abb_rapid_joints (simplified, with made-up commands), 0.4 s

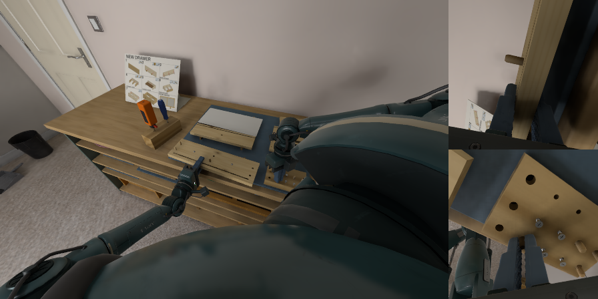R joints 80 103 -111 127 -100 72 39, 208 -418 55, -17 5 -98, -25 -97 -1, 6. L joints 52 -5 -107 56 -91 -32 66, 472 -244 44, 49 -87 0, 0 0 -100, 18. Torso joints 468. Base. Head -40 46. Camera 91 -51 547, 53 -45 -72, -64 -77 0
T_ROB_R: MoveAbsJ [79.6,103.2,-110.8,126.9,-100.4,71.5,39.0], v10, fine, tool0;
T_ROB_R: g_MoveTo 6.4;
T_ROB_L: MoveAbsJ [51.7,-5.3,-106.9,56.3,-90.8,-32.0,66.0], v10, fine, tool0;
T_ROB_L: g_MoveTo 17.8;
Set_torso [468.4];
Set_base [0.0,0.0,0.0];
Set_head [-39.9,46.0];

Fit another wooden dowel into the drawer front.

T_ROB_R: MoveAbsJ [80.5,104.8,-107.8,128.3,-98.3,74.9,38.8], v30, fine, tool0;
T_ROB_R: g_MoveTo 0.0;
T_ROB_L: MoveAbsJ [51.7,-5.3,-106.9,56.2,-90.6,-31.7,65.9], v10, fine, tool0;
T_ROB_L: g_MoveTo 0.0;
Set_base [-0.1,0.0,0.0];
